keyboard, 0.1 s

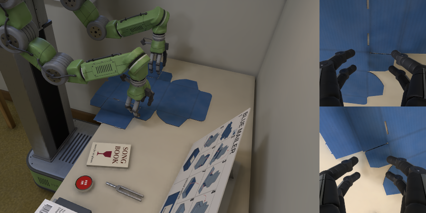R -35 734 810, 5 99 16, 58 -16 80, 56, tips 19 -36 146, 18 36 147, -18 36 147, -18 -36 147. L 36 741 1122, 3 99 -10, 32 9 94, 71, tips 19 44 147, 18 -43 147, -18 -43 147, -18 43 147. Base. Camera 802, 4 67 74, 100 -6 0

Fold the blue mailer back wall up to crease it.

R> d1 r3 s6 i3 e8 j2 L> a18 f1 s11 i1 z24 thumb 0 1 0 index 0 -1 0 middle 0 -1 0 ring 0 2 0
